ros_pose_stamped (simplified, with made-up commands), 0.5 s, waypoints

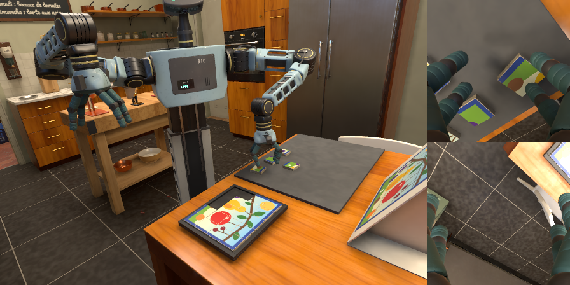R 452 -362 366, -1 0 -100, 43 91 0, 112, tips 19 -66 131, 19 66 131, -19 66 131, -19 -66 131. L 352 194 72, 7 3 -100, -35 -94 -5, 59, tips 19 38 131, 19 -37 131, -19 -37 131, -19 38 131. Base. Camera 1146 -302 526, -88 31 -36, 36 93 -9
right_pose: {position: {x: 0.4515, y: -0.3619, z: 0.3657}, orientation: {x: -0.218, y: -0.976, z: -0.001, w: 0.003}}
right_gripper: {position: 0.1117}
right_thumb: {thumb_x: 0.0186, thumb_y: -0.0659, thumb_z: 0.1311}
right_index: {index_x: 0.0186, index_y: 0.0657, index_z: 0.1312}
right_middle: {middle_x: -0.0186, middle_y: 0.0657, middle_z: 0.1312}
right_ring: {ring_x: -0.0186, ring_y: -0.0657, ring_z: 0.1312}
left_pose: {position: {x: 0.3525, y: 0.1939, z: 0.0725}, orientation: {x: -0.983, y: 0.179, z: -0.035, w: 0.019}}
left_gripper: {position: 0.0588}
left_thumb: {thumb_x: 0.0186, thumb_y: 0.0378, thumb_z: 0.1306}
left_index: {index_x: 0.0186, index_y: -0.0372, index_z: 0.1309}
left_middle: {middle_x: -0.0186, middle_y: -0.0371, middle_z: 0.1308}
left_ring: {ring_x: -0.0186, ring_y: 0.0376, ring_z: 0.1309}
base: {forward: 0.0000, left: 0.0000, turn_left: 0.000}

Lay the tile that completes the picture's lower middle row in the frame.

right_pose: {position: {x: 0.4509, y: -0.3610, z: 0.3662}, orientation: {x: -0.218, y: -0.976, z: -0.001, w: 0.003}}
left_pose: {position: {x: 0.2364, y: 0.3568, z: 0.0642}, orientation: {x: -0.985, y: -0.171, z: -0.003, w: 0.005}}
left_gripper: {position: 0.0597}
left_thumb: {thumb_x: 0.0186, thumb_y: 0.0380, thumb_z: 0.1307}
left_index: {index_x: 0.0186, index_y: -0.0381, index_z: 0.1309}
left_middle: {middle_x: -0.0186, middle_y: -0.0372, middle_z: 0.1308}
left_ring: {ring_x: -0.0186, ring_y: 0.0383, ring_z: 0.1310}
